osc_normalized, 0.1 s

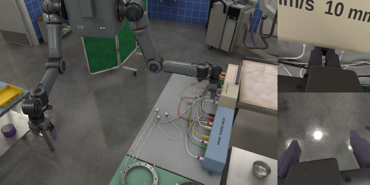R 585 -149 101, 0 0 -100, 0 -100 0, 94. L 68 752 53, 3 13 -99, 97 -24 0, 11. Base. Camera 1197 501 996, -75 -16 -65, -19 98 -3

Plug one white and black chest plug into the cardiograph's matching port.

[0.000, 0.000, 0.000, 0.000, 0.000, 0.000, -1.00, 0.001, 0.007, -0.001, 0.006, -0.004, -0.001, 0.99, 0.000, 0.000, 0.000]
